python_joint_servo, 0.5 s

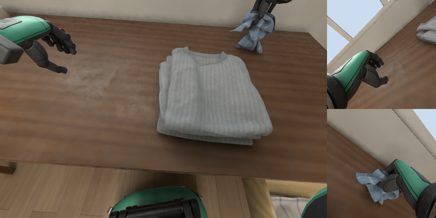R joints -49 129 50 60 100 -40 20, 731 -459 909, 13 -2 -99, 97 -19 13, 1, tips 16 35 124, 21 51 126, 4 50 126, -13 47 122, -27 49 109. L joints 39 55 -10 138 48 -76 30, 512 186 941, 33 -10 -94, -89 30 -34, 39, tips 15 -20 124, 21 -74 125, 4 -74 125, -12 -75 122, -28 -76 109. Torso joints 144. Base. Head -8 42. Camera 192 -12 1166, 54 -10 -84, -13 -99 4
right.servo_j([-0.855, 2.256, 0.877, 1.041, 1.745, -0.691, 0.347])
right.gripper.move(0.001)
right.move_thumb(0.016, 0.035, 0.124)
right.move_index(0.021, 0.051, 0.126)
right.move_middle(0.004, 0.050, 0.126)
right.move_ring(-0.013, 0.047, 0.122)
right.move_little(-0.027, 0.049, 0.109)
left.servo_j([0.685, 0.968, -0.173, 2.409, 0.844, -1.328, 0.531])
left.gripper.move(0.039)
left.move_thumb(0.015, -0.020, 0.124)
left.move_index(0.021, -0.074, 0.125)
left.move_middle(0.004, -0.074, 0.125)
left.move_ring(-0.012, -0.075, 0.122)
left.move_little(-0.028, -0.076, 0.109)
torso.move(0.144)
base.move(0.000, 0.000, 0.000)
head.move(-0.140, 0.734)

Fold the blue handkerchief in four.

right.servo_j([-0.592, 2.083, 0.799, 1.373, 1.505, -0.668, 0.536])
right.gripper.move(0.000)
right.move_thumb(0.017, 0.053, 0.118)
right.move_index(0.020, 0.039, 0.121)
right.move_middle(0.004, 0.044, 0.123)
right.move_ring(-0.013, 0.048, 0.122)
right.move_little(-0.027, 0.050, 0.109)
left.servo_j([0.686, 0.968, -0.174, 2.410, 0.843, -1.329, 0.532])
left.move_index(0.021, -0.075, 0.126)
left.move_little(-0.028, -0.075, 0.109)
